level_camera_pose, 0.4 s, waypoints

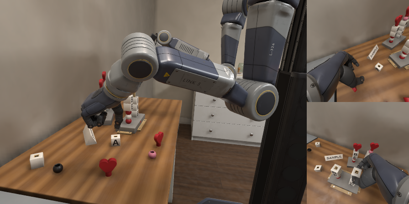R -80 149 788, -6 91 -40, -98 2 18, 15, tips 16 26 124, 15 66 125, 6 45 63, -10 43 56, -22 42 51. L -119 199 465, 8 91 40, 98 0 -19, 23, tips 15 -21 124, 15 -73 125, 6 -44 74, -10 -40 66, -21 -39 60. Base. Camera 321, 1 28 96, 100 -2 0
R480537447494591460402502518015t500500500i500500500m500500500r500500500l500500500 L470550366508591540598500481023t500500500i500500500m500500500r500500500l500500500 B500500500

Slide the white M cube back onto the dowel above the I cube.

R480545447494591460402502518000t501507498i501493498m500499501 L470550366508591540598500481022t500500501r500499500
